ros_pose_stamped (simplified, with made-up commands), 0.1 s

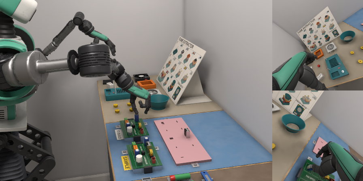R 537 -82 66, -1 1 -100, 99 -17 -1, 13, tips 15 27 124, 15 67 126, 6 44 74, -10 40 66, -21 39 59. L 476 333 233, 0 0 -100, -100 0 0, 96, tips 15 12 123, 21 -106 124, 4 -106 125, -13 -107 122, -28 -104 102. Base. Camera 141 -1266 622, 28 89 -35, 95 -32 -4
right_pose: {position: {x: 0.5372, y: -0.0821, z: 0.0662}, orientation: {x: -0.765, y: -0.644, z: 0.003, w: 0.006}}
right_gripper: {position: 0.0131}
right_thumb: {thumb_x: 0.0151, thumb_y: 0.0274, thumb_z: 0.1242}
right_index: {index_x: 0.0148, index_y: 0.0672, index_z: 0.1259}
right_middle: {middle_x: 0.0062, middle_y: 0.0436, middle_z: 0.0742}
right_ring: {ring_x: -0.0101, ring_y: 0.0400, ring_z: 0.0656}
right_little: {little_x: -0.0211, little_y: 0.0391, little_z: 0.0593}
left_pose: {position: {x: 0.4765, y: 0.3325, z: 0.2329}, orientation: {x: 0.707, y: -0.707, z: 0.000, w: 0.000}}
left_gripper: {position: 0.0960}
left_thumb: {thumb_x: 0.0150, thumb_y: 0.0120, thumb_z: 0.1231}
left_index: {index_x: 0.0211, index_y: -0.1057, index_z: 0.1242}
left_middle: {middle_x: 0.0039, middle_y: -0.1062, middle_z: 0.1253}
left_ring: {ring_x: -0.0126, ring_y: -0.1069, ring_z: 0.1215}
left_little: {little_x: -0.0282, little_y: -0.1044, little_z: 0.1022}
base: {forward: 0.0000, left: 0.0000, turn_left: 0.000}

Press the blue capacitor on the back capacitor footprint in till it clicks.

right_pose: {position: {x: 0.5439, y: -0.0918, z: 0.0714}, orientation: {x: -0.766, y: -0.643, z: 0.001, w: 0.001}}
right_gripper: {position: 0.0136}
right_thumb: {thumb_x: 0.0167, thumb_y: 0.0263, thumb_z: 0.1247}
right_index: {index_x: 0.0146, index_y: 0.0668, index_z: 0.1258}
right_middle: {middle_x: 0.0060, middle_y: 0.0431, middle_z: 0.0738}
right_ring: {ring_x: -0.0102, ring_y: 0.0401, ring_z: 0.0658}
right_little: {little_x: -0.0216, little_y: 0.0395, little_z: 0.0589}
left_pose: {position: {x: 0.4778, y: 0.3324, z: 0.2331}, orientation: {x: 0.707, y: -0.707, z: 0.000, w: 0.000}}
